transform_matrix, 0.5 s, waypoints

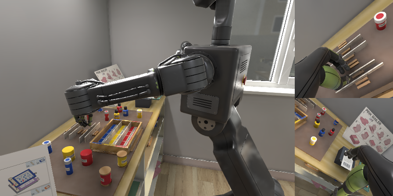R 402 -302 1050, -1 -1 -100, 92 40 -1, 96, tips 15 -12 123, 21 106 124, 4 106 125, -13 107 122, -28 104 102. L 576 225 874, -14 -6 -99, -91 -40 15, 8, tips 15 -35 124, 24 -58 126, 6 -58 125, -10 -40 66, -22 -39 59. Base. Camera -159 684 1301, 56 -76 -33, -80 -60 0
right matrix: -0.402 0.915 -0.009 0.402 0.916 0.402 -0.005 -0.302 -0.001 -0.011 -1.000 1.050; gripper: 0.096; thumb: 0.015 -0.012 0.123; index: 0.021 0.106 0.124; middle: 0.004 0.106 0.125; ring: -0.013 0.107 0.122; little: -0.028 0.104 0.102
left matrix: 0.401 -0.905 -0.141 0.576 -0.916 -0.397 -0.059 0.225 -0.003 0.152 -0.988 0.874; gripper: 0.008; thumb: 0.015 -0.035 0.124; index: 0.024 -0.058 0.126; middle: 0.006 -0.058 0.125; ring: -0.010 -0.040 0.066; little: -0.022 -0.039 0.059
base: 0.000 0.000 0.000

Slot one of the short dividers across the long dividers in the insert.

right matrix: -0.402 0.915 -0.010 0.402 0.916 0.402 -0.005 -0.302 0.000 -0.012 -1.000 1.050
left matrix: 0.418 -0.897 -0.141 0.575 -0.908 -0.414 -0.060 0.225 -0.005 0.153 -0.988 0.843; little: -0.021 -0.039 0.059
